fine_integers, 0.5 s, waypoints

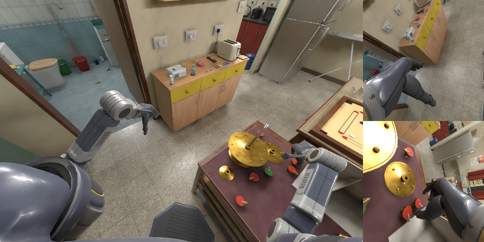R 491 -512 919, -3 -36 -93, 100 -7 0, 34, tips 15 14 125, 15 80 125, 7 44 74, -10 41 66, -22 39 59. L 442 242 1081, 0 0 -100, -100 0 0, 96, tips 15 12 123, 21 -106 124, 4 -106 125, -13 -107 122, -28 -104 102. Base. Head 12 49. Camera 109 17 1529, 64 14 -76, 21 -98 0
49054,-51220,91855,20953,19555,-3951,3354,1476,1354,12456,1519,8017,12527,666,4399,7387,-1008,4079,6553,-2164,3903,5924,44233,24241,108078,22196,-22198,-9,9600,1505,1199,12308,2110,-10567,12423,400,-10621,12530,-1254,-10690,12154,-2815,-10437,10222,0,0,0,2105,8615

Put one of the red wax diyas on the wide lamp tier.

50518,-55740,88458,20784,18888,-4579,3384,1488,1279,12456,1521,8071,12528,667,4400,7397,-1010,4071,6520,-2109,3914,5895,44256,24184,108079,22200,-22202,-6,9600,1505,1199,12308,2110,-10567,12423,400,-10621,12530,-1254,-10690,12154,-2815,-10437,10222,4,1,-1,2105,8615
